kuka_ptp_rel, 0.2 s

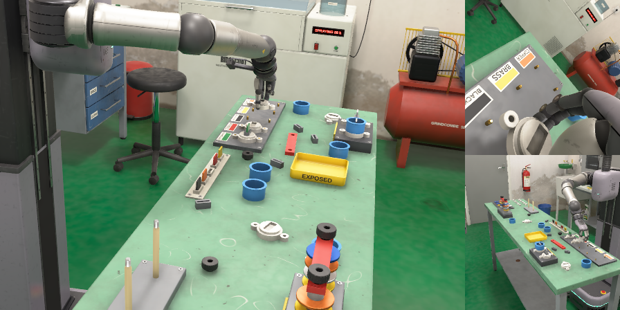R joints 88 -10 73 57 -70 -40 -21, 485 261 72, -1 -1 -100, 18 98 -1, 43, tips 13 10 104, 20 66 105, 5 66 105, -8 36 47. Torso joints 820. Base. Camera 552 -1277 576, -8 91 -40, 99 12 6

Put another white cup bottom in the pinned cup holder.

PTP_REL {A1 -0.16, A2 -0.45, A3 -0.32, A4 -0.38, A5 0.14, A6 0.36, A7 -0.61}
GRIP(28.6)
